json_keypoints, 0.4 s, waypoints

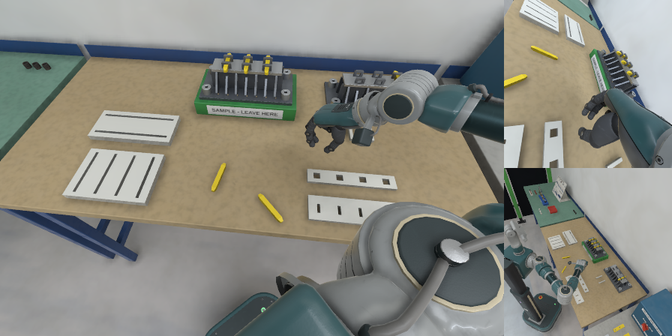R 317 -401 86, 1 -2 -100, 97 25 0, 22, tips 15 28 124, 24 65 125, 6 66 125, -10 40 66, -21 39 60. Base. Head -35 56. Camera 108 -46 539, 46 -32 -83, -57 -82 0
{"arm": {"points": [316.3, -398.7, 206.0, 296.6, -406.4, 86.0, 337.6, -396.0, 86.1], "thumb": [15.0, 28.1, 124.4], "index": [23.9, 65.2, 124.9], "middle": [5.9, 65.6, 125.0], "ring": [-9.7, 40.5, 65.9], "little": [-21.1, 38.8, 59.7]}, "base": [0.0, 0.0, 0.000], "head": [-0.610, 0.977]}

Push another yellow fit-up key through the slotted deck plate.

{"arm": {"points": [314.8, -337.5, 196.4, 300.3, -352.9, 76.4, 332.3, -325.3, 76.4], "thumb": [15.1, 28.0, 124.4], "middle": [5.9, 65.7, 125.0], "ring": [-9.9, 40.7, 65.0], "little": [-20.8, 38.8, 59.7]}}
